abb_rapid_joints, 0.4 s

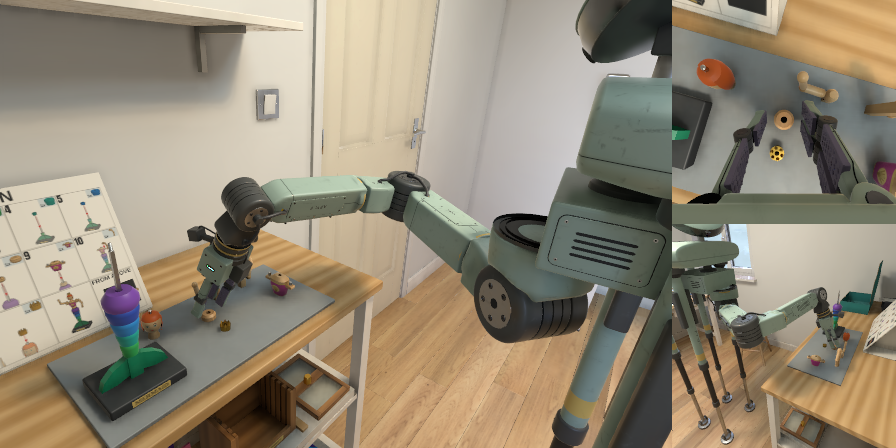R joints 43 95 -82 114 -104 84 62, 758 130 52, 42 7 -91, 17 -99 0, 44. Torso joints 601. Base. Camera 214 548 498, 48 -79 -39, -84 -54 5
MoveAbsJ [42.6,94.7,-81.6,114.0,-104.4,84.0,62.3], vmax, fine, tool0;
g_MoveTo 44.3;
Set_torso [600.9];
Set_base [0.0,0.0,0.0];

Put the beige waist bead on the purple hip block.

MoveAbsJ [42.4,93.7,-83.3,113.9,-106.1,83.0,62.6], vmax, fine, tool0;
Set_base [-0.1,0.1,0.0];
